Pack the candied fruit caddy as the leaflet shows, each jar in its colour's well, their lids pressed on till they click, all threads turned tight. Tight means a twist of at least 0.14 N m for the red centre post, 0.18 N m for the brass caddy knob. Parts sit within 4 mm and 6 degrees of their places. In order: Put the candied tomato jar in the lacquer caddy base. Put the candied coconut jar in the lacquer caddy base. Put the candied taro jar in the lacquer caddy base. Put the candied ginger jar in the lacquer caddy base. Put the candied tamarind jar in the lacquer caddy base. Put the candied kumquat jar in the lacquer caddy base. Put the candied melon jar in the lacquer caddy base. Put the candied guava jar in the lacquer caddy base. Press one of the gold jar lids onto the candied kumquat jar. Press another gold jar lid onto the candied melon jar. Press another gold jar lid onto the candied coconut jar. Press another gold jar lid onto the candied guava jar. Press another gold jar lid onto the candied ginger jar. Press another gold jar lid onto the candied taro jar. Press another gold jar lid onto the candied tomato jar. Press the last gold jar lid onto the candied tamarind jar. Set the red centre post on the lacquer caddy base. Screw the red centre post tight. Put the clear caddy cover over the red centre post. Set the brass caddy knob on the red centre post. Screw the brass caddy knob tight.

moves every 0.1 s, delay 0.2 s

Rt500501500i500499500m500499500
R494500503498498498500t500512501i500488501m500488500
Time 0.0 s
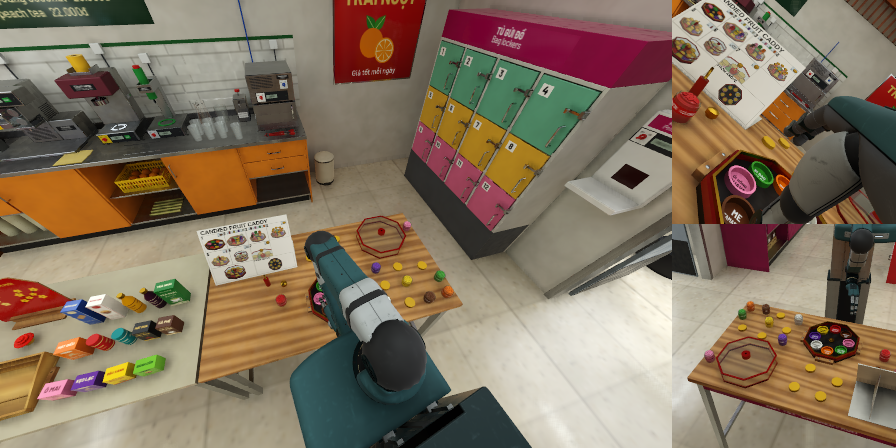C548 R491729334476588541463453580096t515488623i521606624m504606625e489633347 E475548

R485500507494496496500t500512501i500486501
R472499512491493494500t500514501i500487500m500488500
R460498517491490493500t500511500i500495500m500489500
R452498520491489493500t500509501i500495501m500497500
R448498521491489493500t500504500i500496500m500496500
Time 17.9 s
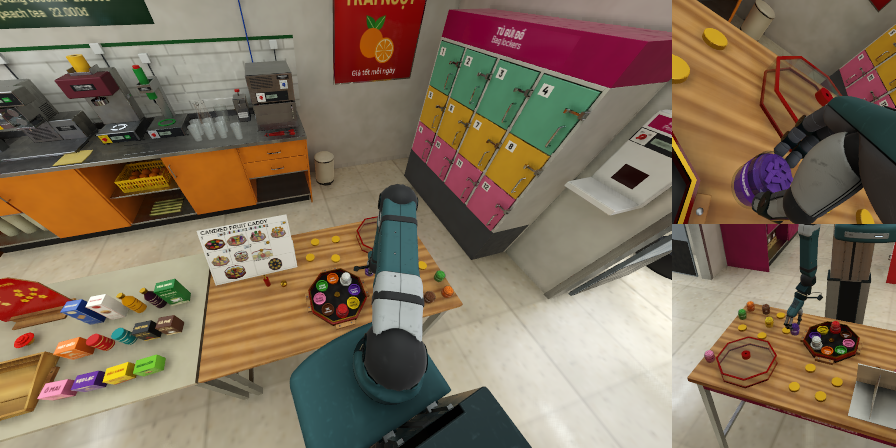C548 R540736390500600500514500599040t515518624i521574625m503572625e540596355 E475548

R465506466499492500500
R474511476499494501500
R485514487500496501500
R493510495
hold
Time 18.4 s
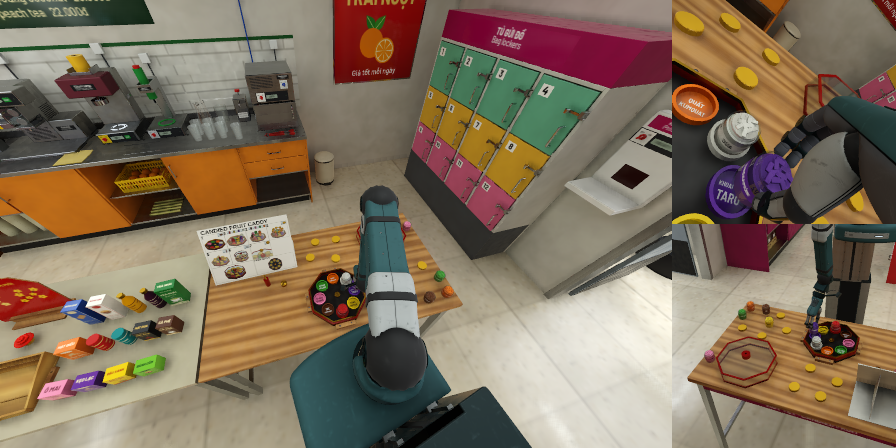C548 R524739374500600500500500600040t515518624i521574625m503572625e529598357 E475548

hold
hold
R500505501
R500511501
R500513501
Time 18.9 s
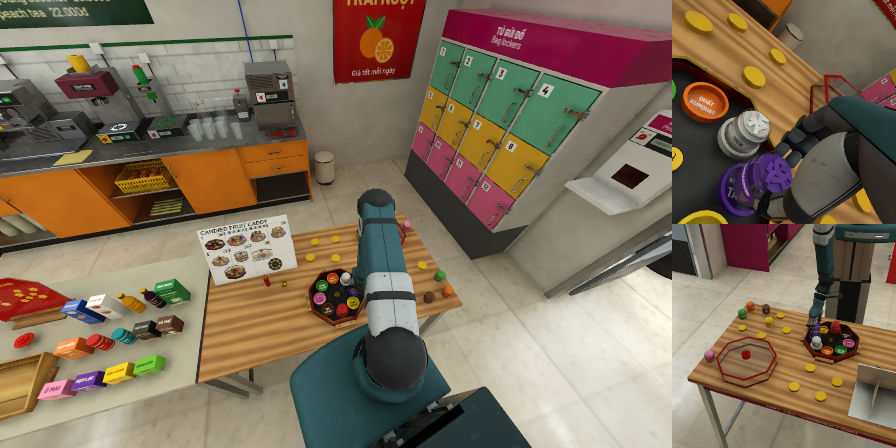C548 R523741373500600500499500600040t515518624i521574625m503572625e527601357 E475548

R500512500500500500500
R500509500
R501506500
R501503500
R500501500
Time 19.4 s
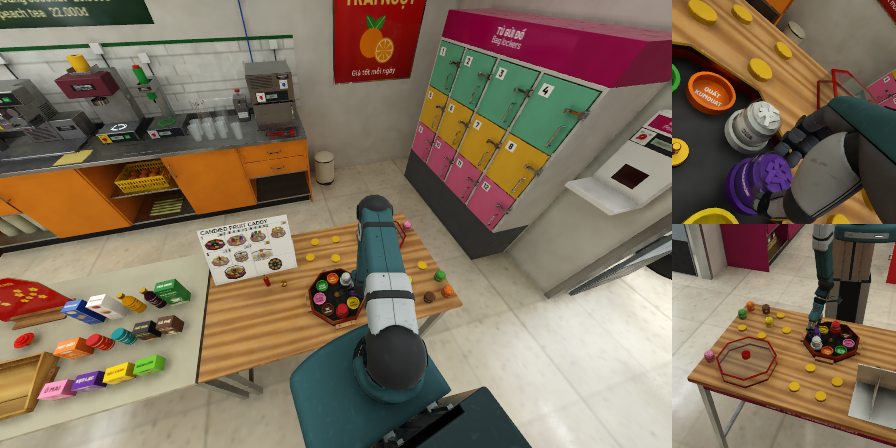C548 R523747373500600500499500600040t515518624i521574625m503572625e527607358 E475548

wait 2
R500500500t500516497i500490498m501494498
Rt500505500i500496500m500498500
R500499500t500499500i500501500m500501500
R500497500t500497500i500503500m500503500
R500490500t500496500i500505500m500505500
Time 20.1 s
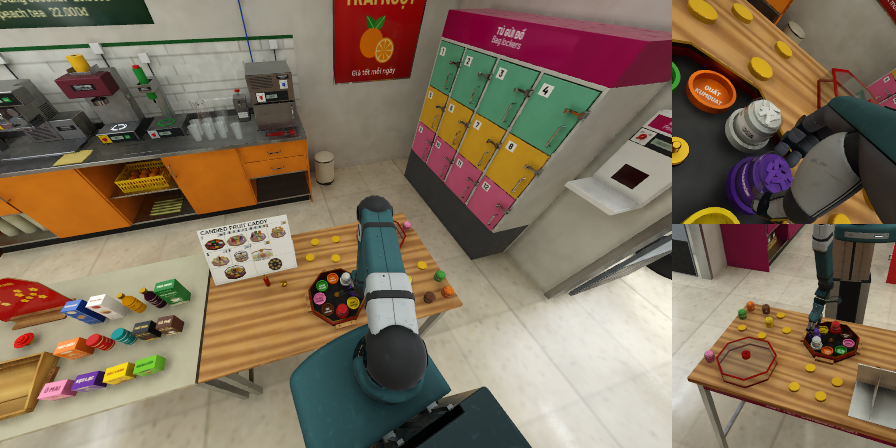C548 R523747374500600500499500600042t515516625i521574626m504572626e527608358 E475548

R503482501500501500500t500490500i500511500m500513500
R518479502500505500500t500493500i500508500m500511500
R535480505500509500500t500496500m501506500
R547487508499512500500
R552494508499514500500t500501500
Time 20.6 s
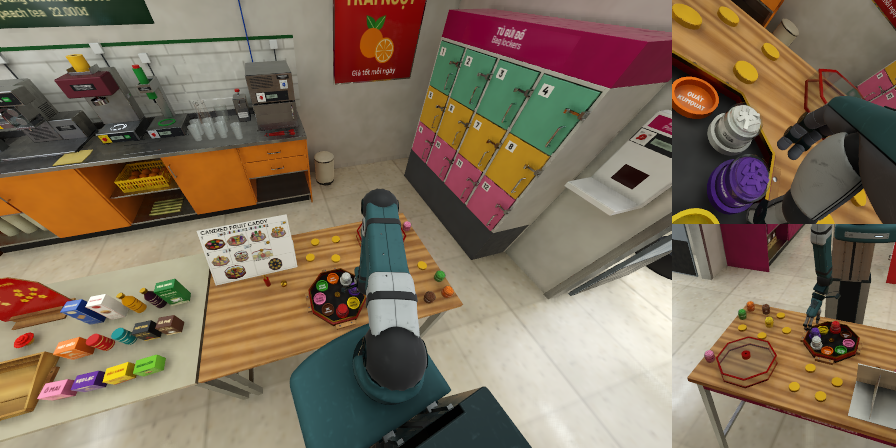C548 R528740374500600500504500600062t515508625i521585626m504585626e530601357 E475548

R554499508500514500500
R555500508500513500500
R556500508500513499500
R556499508500512499500
R556500508500512499500
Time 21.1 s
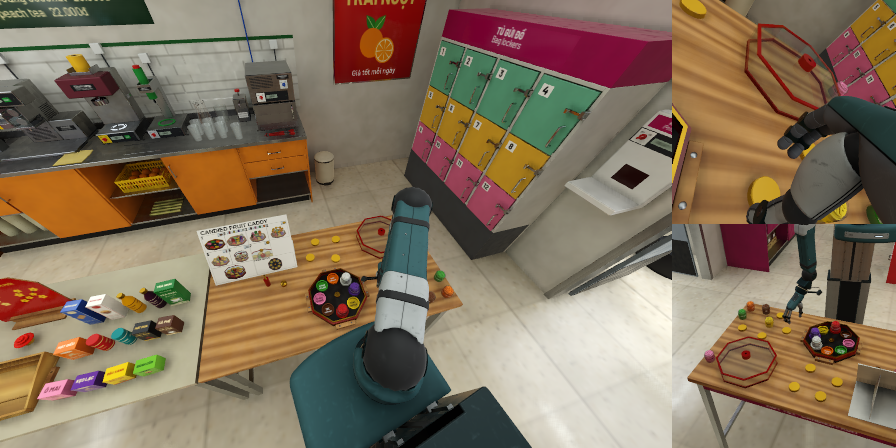C548 R555738379500600499529501596062t515508625i521585625m504585626e549597353 E475548

R555500507500511500500
R553503507500510500500
R550505506500509499500
R536510504500506499500
R520513502500504500500
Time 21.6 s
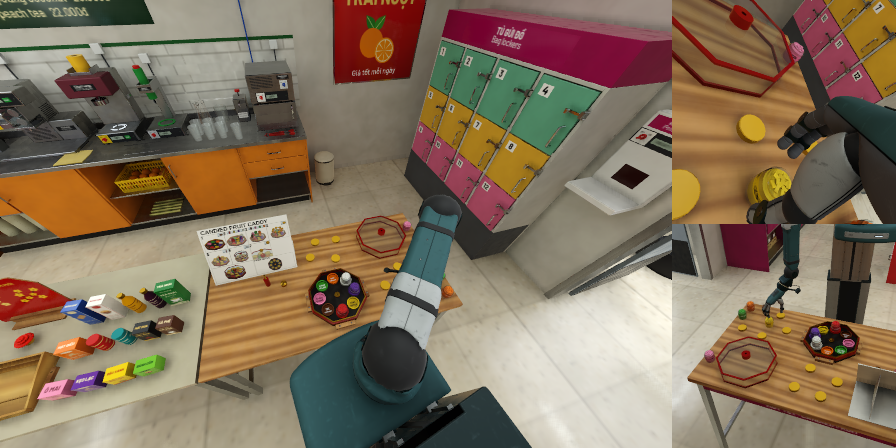C548 R582739384500600499547501588062t515508625i521585625m504585626e566598347 E475548

R509509500
R503503499
hold
hold
R499508500t500504500i500495500m500495500
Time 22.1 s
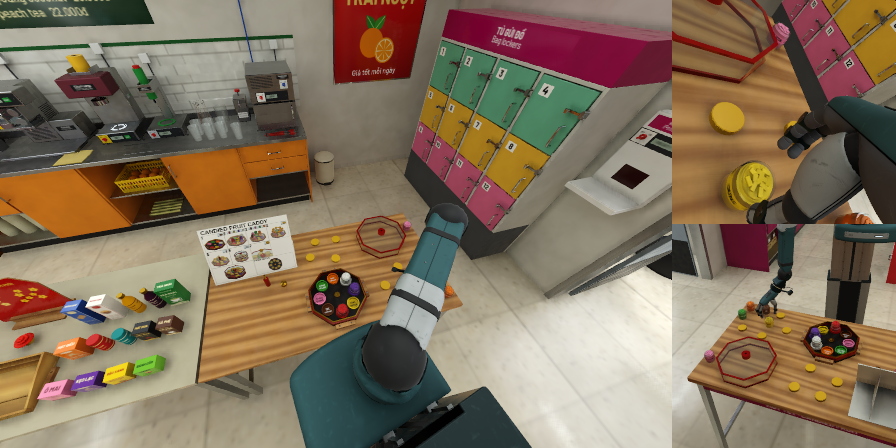C548 R590742385499600499552501586062t515508625i521585625m504585626e571603345 E475548

R498516500501499499500
R499518500t500504500i500495500m500495500
R500515501500500500500t500504500i500495500m500495500
R500509501t500504500i500495500m500494500
R499505500t500504500i500495500m500494500
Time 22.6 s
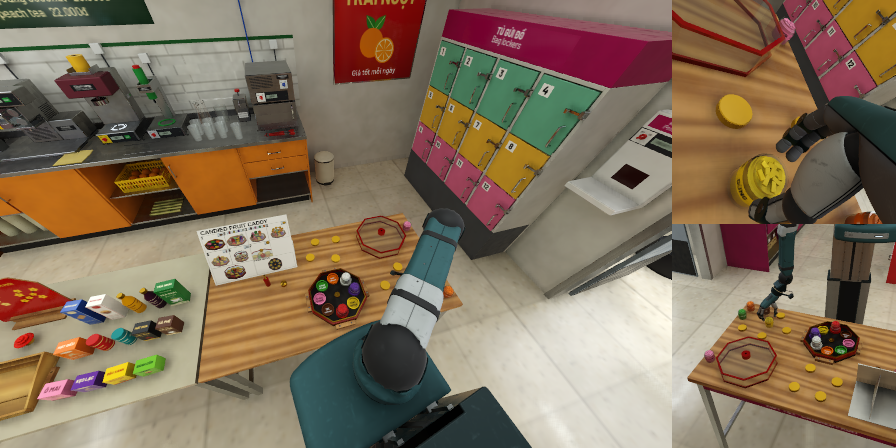C548 R590748385500600500551500586052t515512625i521580626m504580626e571608345 E475548

Rt500504500i500495500m500494500
Rt500504500i500499500m500494500
Rt500503499i500498499m500499499
Rt500511498i500493498m500498498
Rt501518497i500488498m500495498
Rt501520496i500488498m500493498
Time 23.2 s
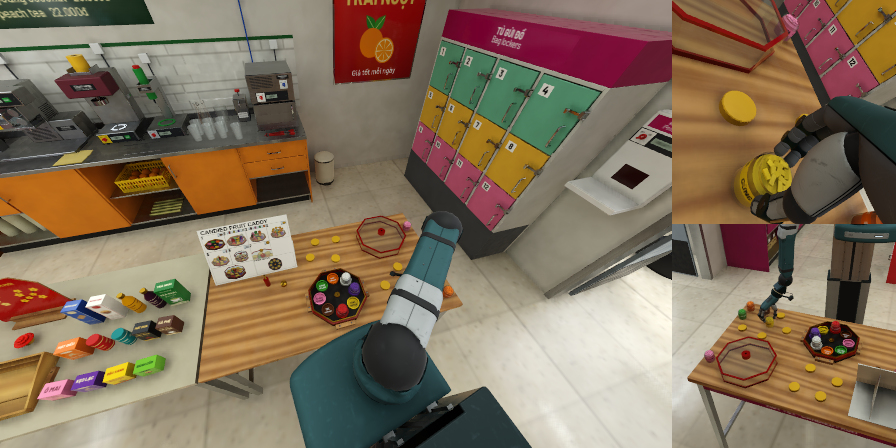C548 R590750385500600500551500586043t515515625i521575625m504573626e571611346 E475548

R500499500t502520496i500487497m500492498
R500496500t502520496
R500488500i499486497
R500479500
R499466499
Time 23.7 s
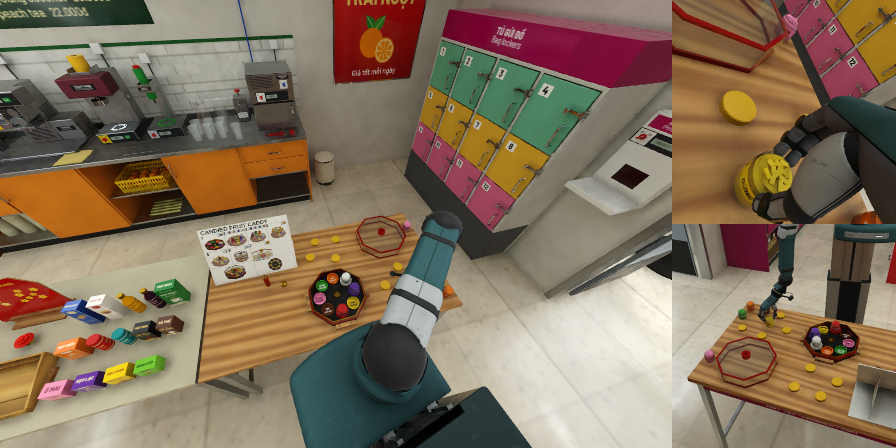C548 R590750385500600500551500586040t515517624i521573625m504572625e571610346 E475548

R494458498500499500500
R480463492500497500500
R464474486500494500500
R455486482499492500500
R451495481499491500500
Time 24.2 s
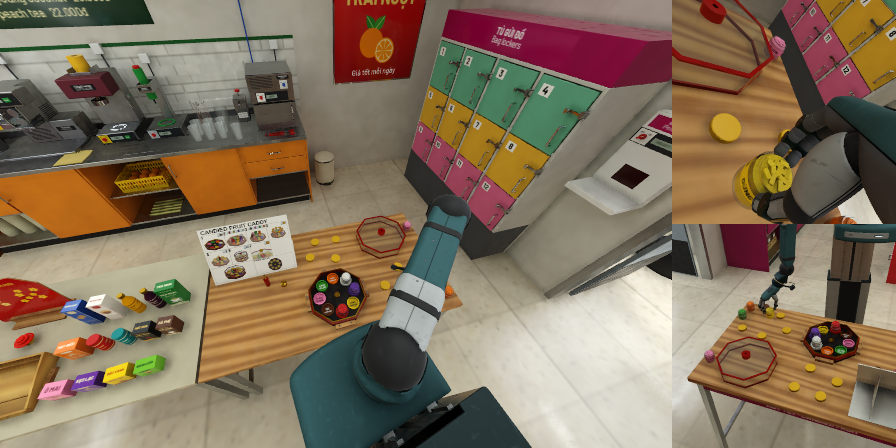C548 R586733383500600500550500587040t515517624i521573625m504572625e568594345 E475548

R449500481500491501500
R449500481500491501500
R449501481500489500500
R449501481500488500500
R448500481500488501500
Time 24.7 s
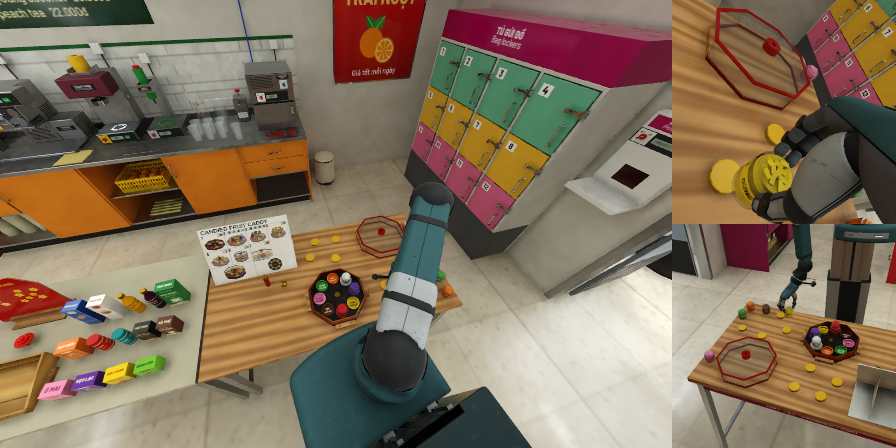C548 R561730373500600500535500594040t515517624i521573625m504572625e556589349 E475548

R448500480500487501500
R448501480500486500500
R450504481499485500500
R456512484499487501500
R465521487500490501500
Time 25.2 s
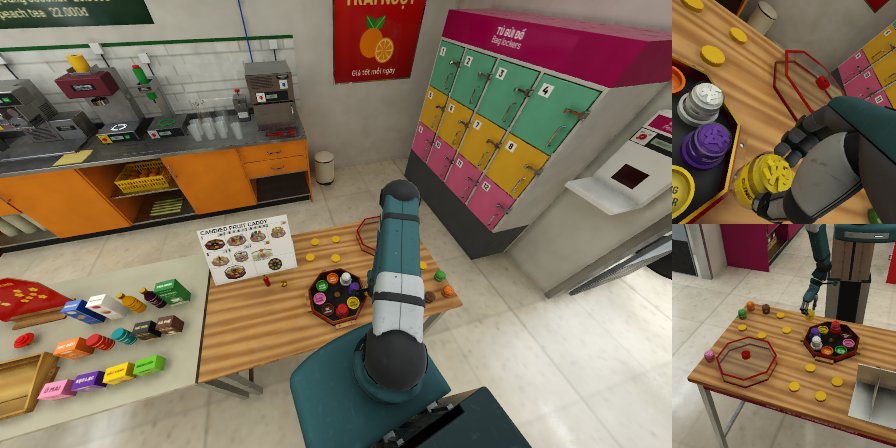C548 R535730362501600500512499599040t515517624i521573625m504572625e538592354 E475548

R479525493500494501500
R491522498
R498513500
hold
hold
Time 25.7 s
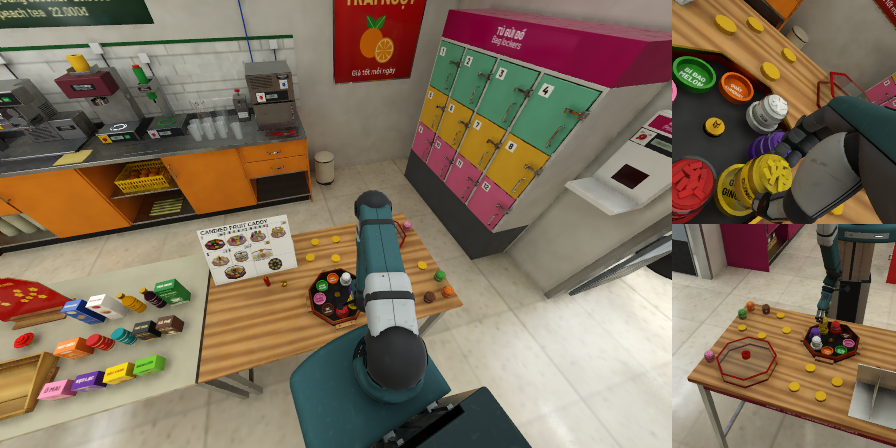C548 R521740357500600500497500600040t515517624i521573625m504572625e525604357 E475548

hold
R500505500
R500511501
R500513501
R500512500
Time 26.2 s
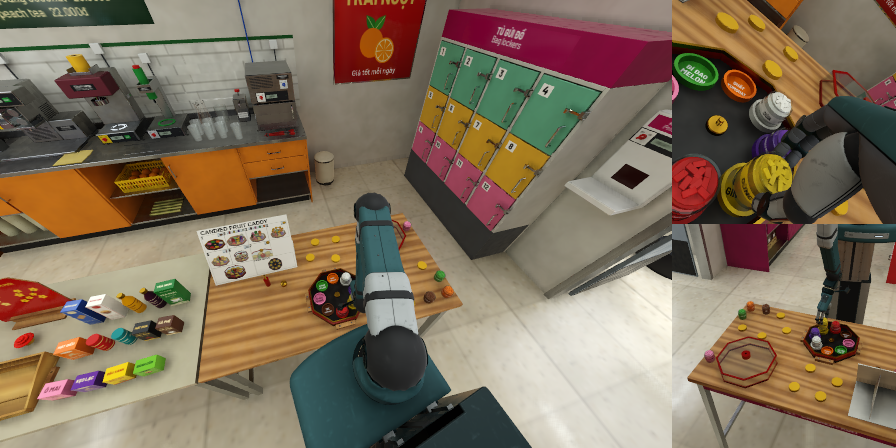C548 R521742357500600500497500600040t515517624i521573625m504572625e525606358 E475548

R500509500
R500506500
R500503500
hold
Rt500520496i500487498m500494499
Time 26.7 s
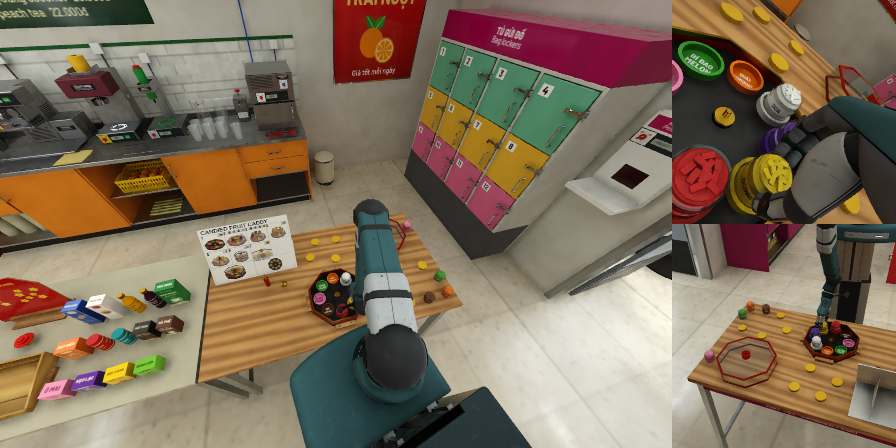C548 R521747357500600500497500600040t515517624i521573625m504572625e525611358 E475548

hold
Rt500515497i500490498m500495499
Rt501505499i500497499m500498499
R500500500t501499500i500501500m500501500
R500499500t501497500i500503500m500503500
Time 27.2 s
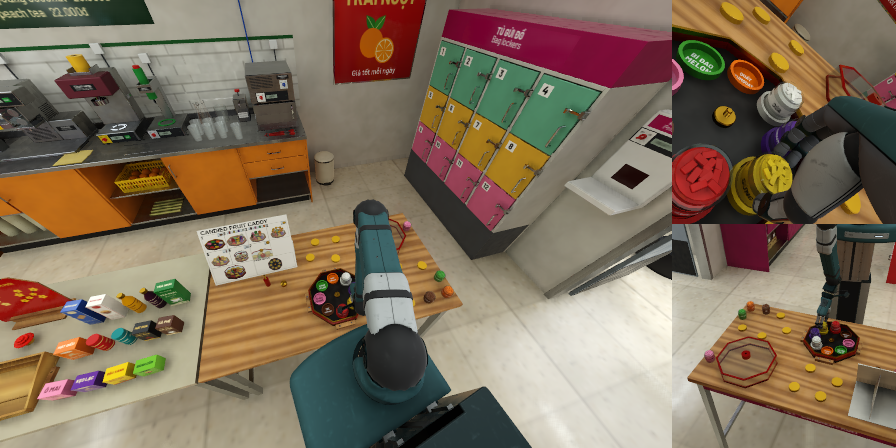C548 R521747357500600500497500600040t515517624i521573625m504572625e525612358 E475548

R500497500t500496500i500505500m500505500
R500490500t500494500i500508500m500511500
R503482501t500497500i500506500m500511500
R518479502500506500500t500499500i500503500m500506500
R536481502500512500500t500501500m501500500
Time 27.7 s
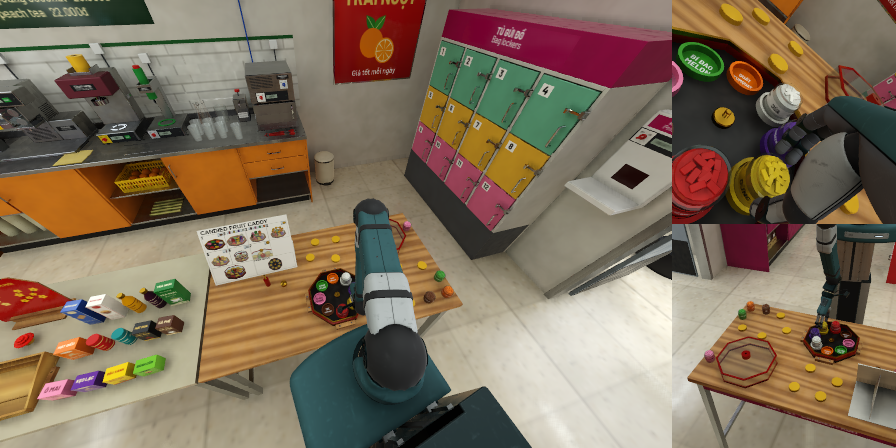C548 R521746357500600500497500600052t515512624i521579625m504578625e525610358 E475548

R548487502500516500500m500498500
R553494503500517500500
R555498503500517499500
R556500503500517499500
R556500502500516499500
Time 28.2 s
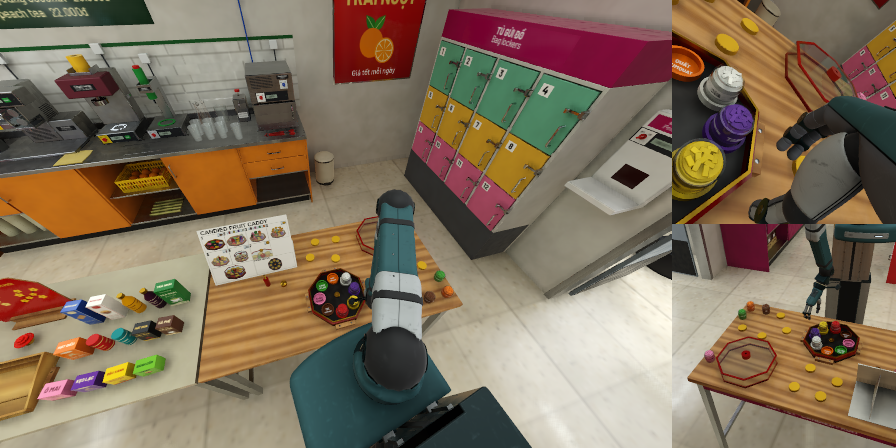C548 R538738358500600500518500598056t515511624i521582625m504583625e542601356 E475548

R557500502500515499500
R557499502500515499500
R557499503500514500500
R556500502500513500500
R556500502500512499500
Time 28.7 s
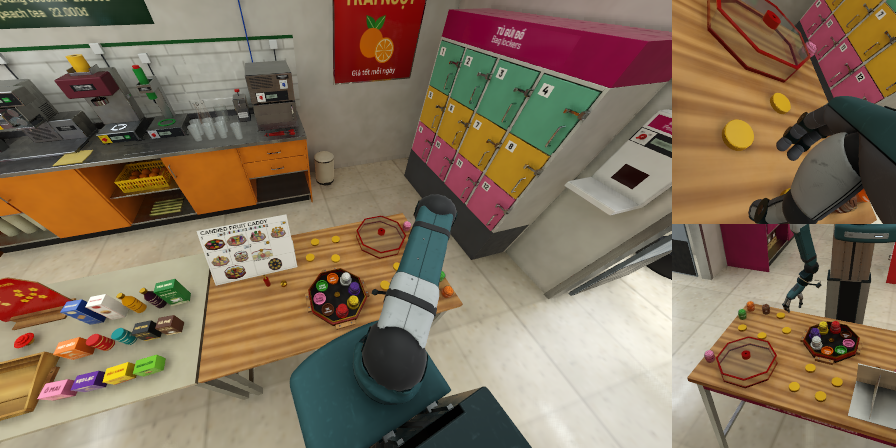C548 R567738360500600500546500589056t515511624i521582625m504582625e565598347 E475548

R556500502500511499500
R556500502500510499500
R554502501500510500500
R550505501500509500500
R536510500500506499500
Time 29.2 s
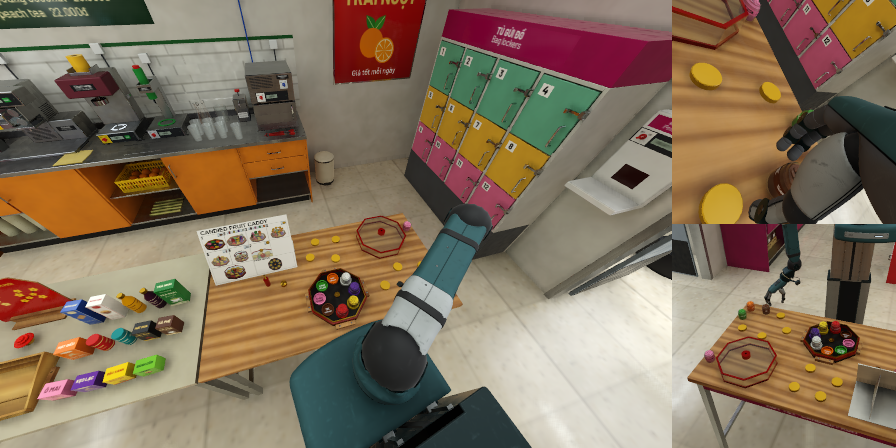C548 R596738362500600500564500577056t515511624i521582625m504582625e580597337 E475548

R520513499
R509509499
hold
R500500500500500500500
hold
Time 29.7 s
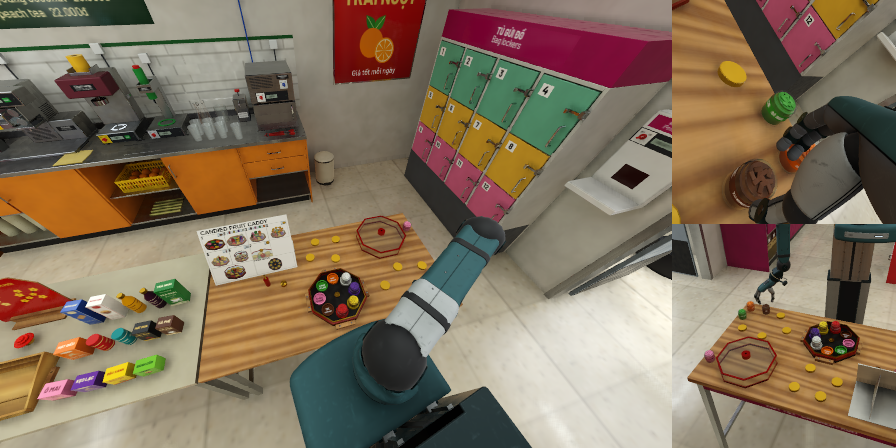C548 R612743363500600500571500571056t515511624i521582625m504582625e587602332 E475548

R500500500
R500501500t500505500i500495500m500495500
R501508501
R501515502t500505500i500495500m500495500
R500517502t500504500i500495500m500495500
R500514501t500504500i500495500m500495500
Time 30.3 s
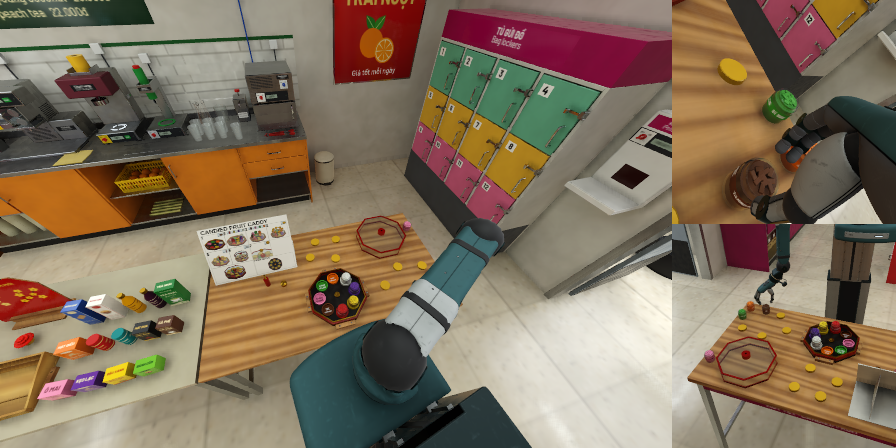C548 R613745363500600500571500571048t515515624i521578625m504578625e587604332 E475548

R500509500t500504500i500495500m500495500
R500505500t500499500i500495500m500495500
R500504499t500504500i500498500m500499500
Rt500507499i500497499
Rt500508499
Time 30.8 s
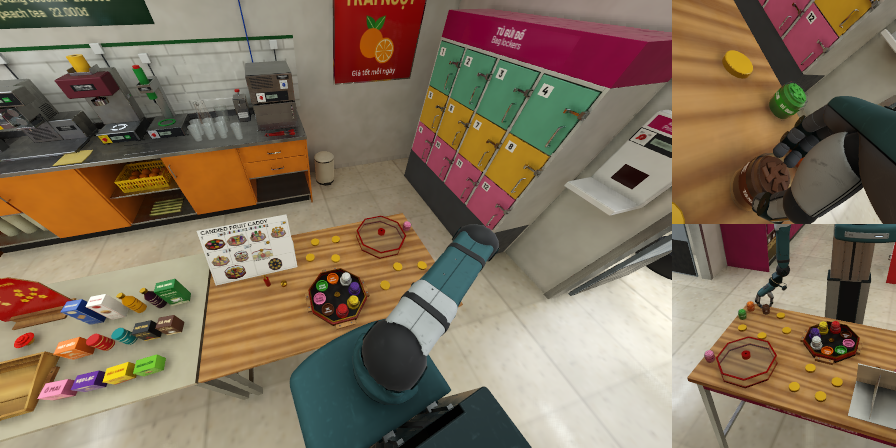C548 R613750364500600500571500571040t515517624i521572625m504572626e588610333 E475548

Rm500499499
R500502500
R500499500
R500491500
R500481500
R500466500t500506500i500495500m500497500
R497456500t500507499i500494499
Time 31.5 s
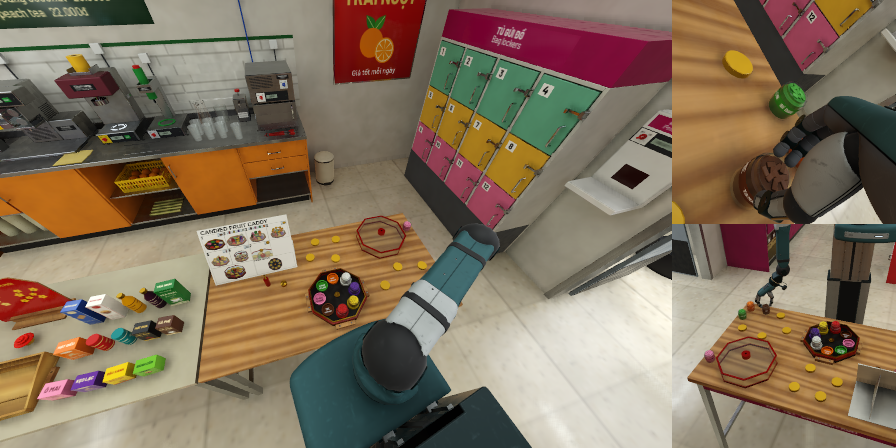C548 R613748363500600500571500571038t515520624i521573625m504573625e587608333 E475548

R486459498500498500500t501508499i500493499m500496500
R472469497500496500500t501510498i499492499m500496499
R458483496500494500500t501512498i499492499m500495499
R449495495500492500500t501513498i499491499
R446500494499490500500t501514498i500490498m501495499
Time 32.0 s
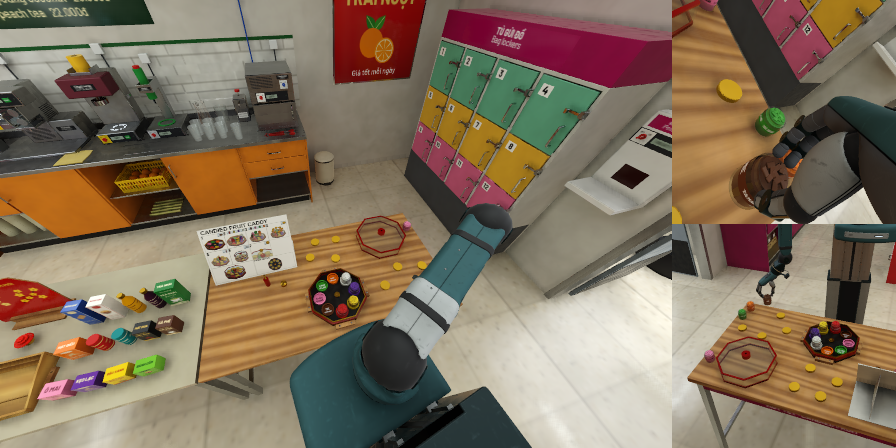C548 R607730363501600500568499573036t515520624i521572625m504571625e583590332 E475548

R446501494499490501500t501515497m501494498
R445500495500489501500t502516496i499489497
R444500495500488500500t502517496i499489497
R444500495500487500500t502518496i499488497m500493498
R445501495500487501500t502520496
